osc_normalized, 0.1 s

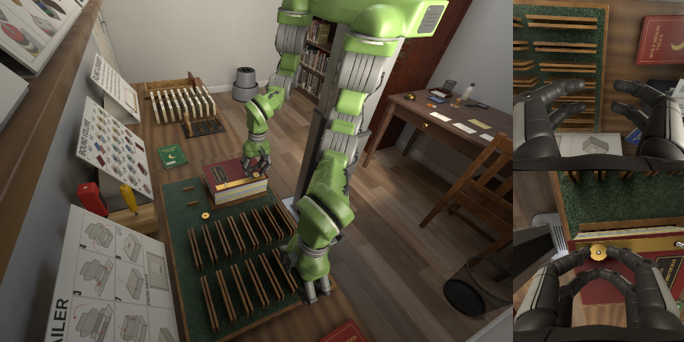R 369 125 113, 0 0 -100, 100 -4 0, 18, tips 18 -17 146, 18 17 146, -18 5 142, -18 -5 142. L 437 546 142, 0 1 -100, -1 100 1, 36, tips 18 27 131, 18 -26 131, -18 -26 130, -18 26 131. Base. Camera 655 717 695, -33 -67 -66, -91 40 5

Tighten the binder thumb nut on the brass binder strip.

[-0.010, 0.002, 0.000, 0.004, 0.004, -0.125, 0.95, 0.000, 0.000, 0.000, 0.000, 0.000, 0.000, 0.000, 0.000, 0.000, 0.000, 0.000, 0.000, 0.000, 0.000, 0.000, 0.000, 0.000, 0.000, 0.43, 0.000, 0.000, 0.000, 0.000, 0.000, 0.000, 0.000, 0.000, 0.000, 0.000, 0.000, 0.000, 0.000, 0.000, 0.000]
